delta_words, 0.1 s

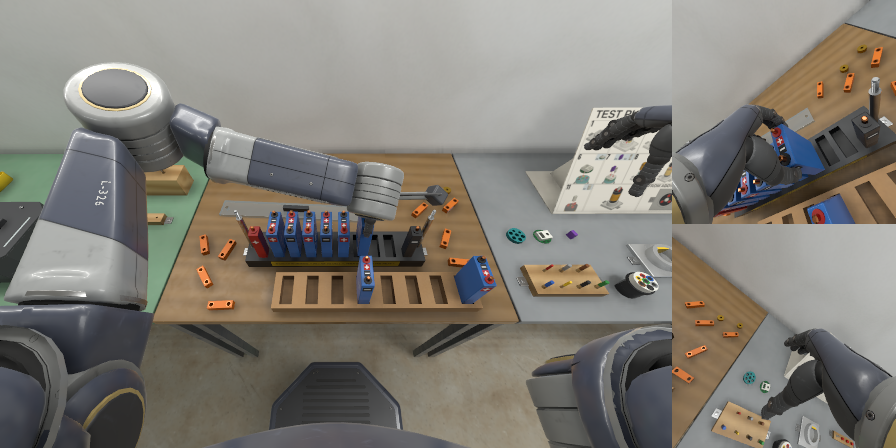R 494 304 345, 1 100 0, -1 0 100, 96, tips 15 -12 123, 21 106 124, 4 106 125, -13 107 122, -28 104 102. L 67 457 345, 0 100 0, 0 0 -100, 64, tips 15 -7 125, 24 -86 125, 6 -86 126, -10 -43 56, -22 -42 50. Base. Head 0 54. Camera 627, 0 81 58, 100 0 0

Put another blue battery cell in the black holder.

R near 1t500500500 L left 7 down 8 away 4 tipaway 0 close 14t501471496i499516499m500513498r500501500l501500500 B500500500
